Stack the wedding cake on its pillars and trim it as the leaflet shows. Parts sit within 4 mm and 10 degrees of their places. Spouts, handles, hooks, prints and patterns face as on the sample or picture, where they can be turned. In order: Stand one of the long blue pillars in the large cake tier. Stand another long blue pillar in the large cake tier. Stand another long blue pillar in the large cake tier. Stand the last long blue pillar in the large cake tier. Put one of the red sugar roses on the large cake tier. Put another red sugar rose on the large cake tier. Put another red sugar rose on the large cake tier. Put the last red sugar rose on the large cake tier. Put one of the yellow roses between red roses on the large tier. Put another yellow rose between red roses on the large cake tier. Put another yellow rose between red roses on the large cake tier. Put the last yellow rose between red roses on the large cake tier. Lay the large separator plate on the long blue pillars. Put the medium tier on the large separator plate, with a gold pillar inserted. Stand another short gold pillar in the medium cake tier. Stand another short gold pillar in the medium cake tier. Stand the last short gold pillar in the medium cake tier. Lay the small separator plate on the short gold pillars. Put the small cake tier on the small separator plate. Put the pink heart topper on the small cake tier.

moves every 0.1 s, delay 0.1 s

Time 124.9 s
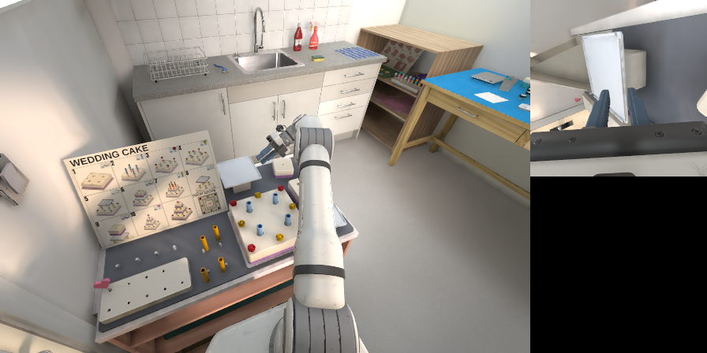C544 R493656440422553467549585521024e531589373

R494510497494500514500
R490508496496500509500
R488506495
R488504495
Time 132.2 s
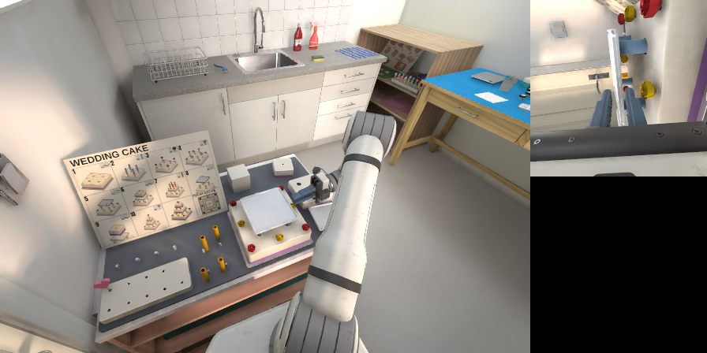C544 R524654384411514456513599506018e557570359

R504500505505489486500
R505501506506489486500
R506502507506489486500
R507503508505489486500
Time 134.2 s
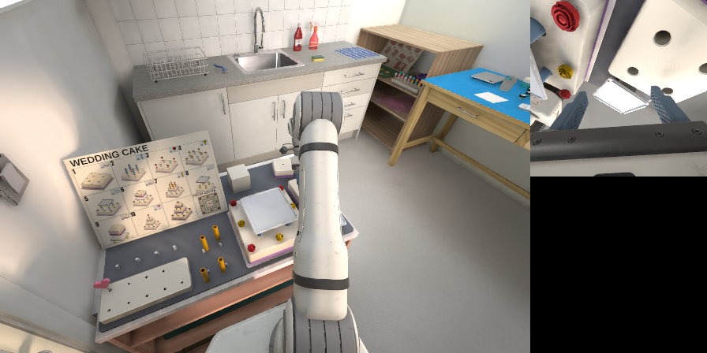C544 R541660405524582448557531576086e525558359

R508501512506489486500
R508501513505489486500
R508502514505489486500
R509501514506489486500
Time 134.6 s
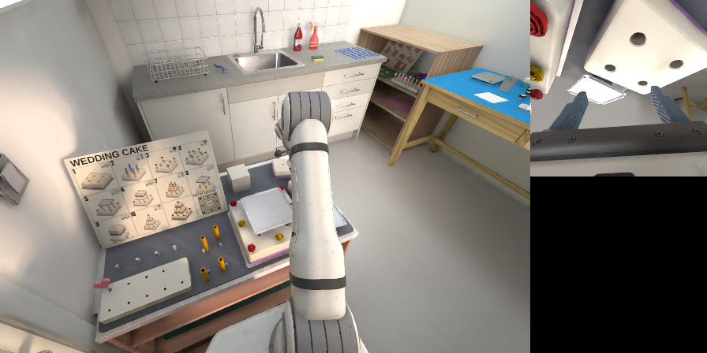C544 R544660410546579459550516585086e521558359

R508500513506490487500
R506500512505491489500
R504500507502495493500
R502500502501498497500
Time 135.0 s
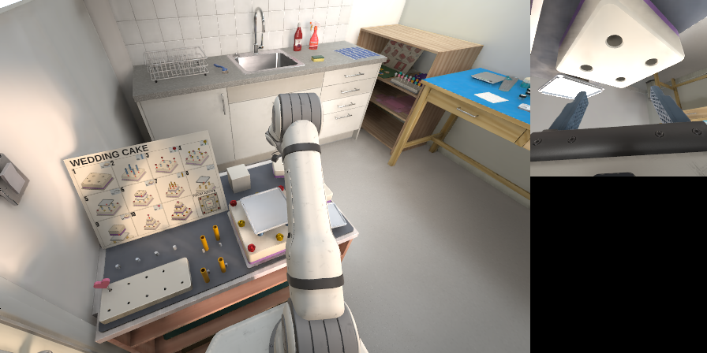C544 R548660415565571473538501592086e516560359

hold
hold
R500507500
R500514500
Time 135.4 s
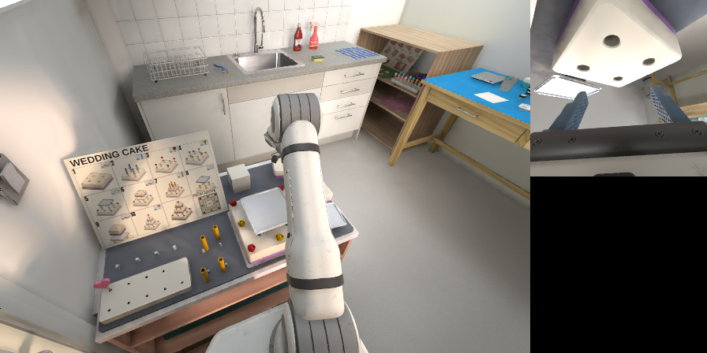C544 R548662416566571474538500593086e515560360

R500518499
R500517499
R500514500
R500511500
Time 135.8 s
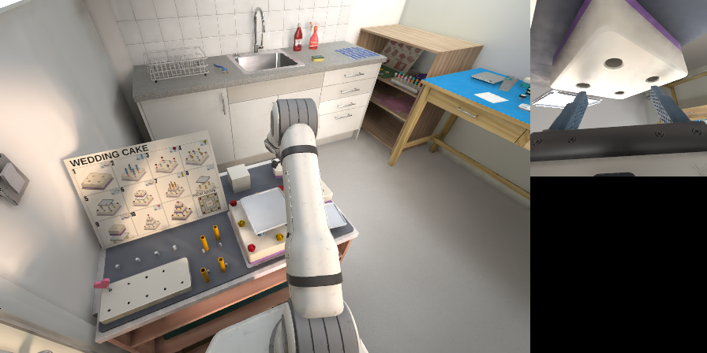C544 R548668415566571473538500593086e515563362

R500508500
R500507500
hold
hold
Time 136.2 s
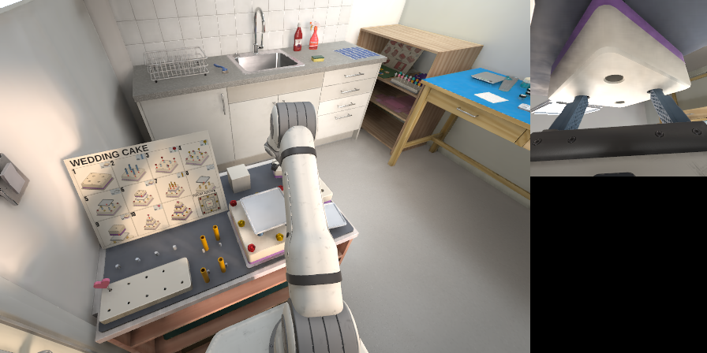C544 R548672415566571473538500593086e515566363

R500502499500500500495
hold
hold
hold
R500503500500500501495
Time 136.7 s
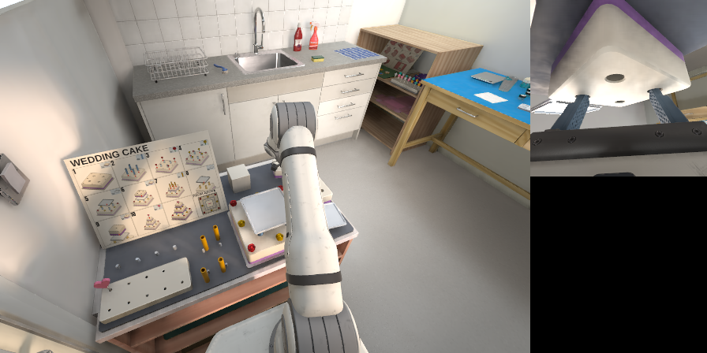C544 R548671415566570474537500593082e515566364

hold
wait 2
R500499500500501500495
R500495500
R501491500
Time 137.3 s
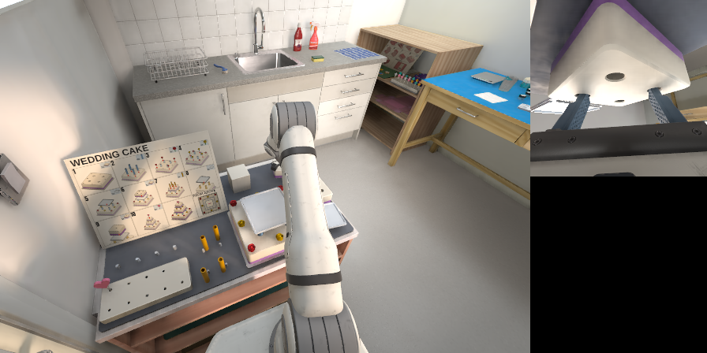C544 R548671415566570473538500593080e515565363

R501490500500499500495
R500494500500499500495
R499497500500500500495
R500499500500500500495
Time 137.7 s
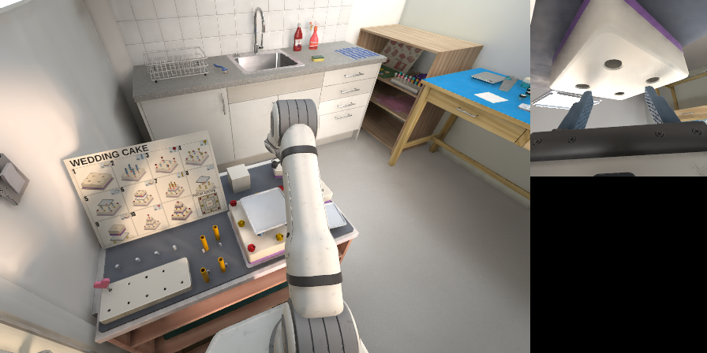C544 R548668415566571473538500593070e515564362

R501500500500500500495
R500500500500500500495
R499499500500500500495
R500499500500500500495
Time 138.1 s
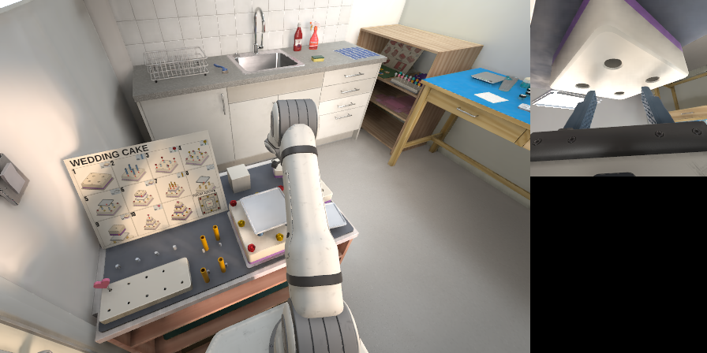C544 R548668415566570473538500593058e515564362

R500500499500500500495
R500500500500500500495
R500500500500500500495
R500500500500500500495
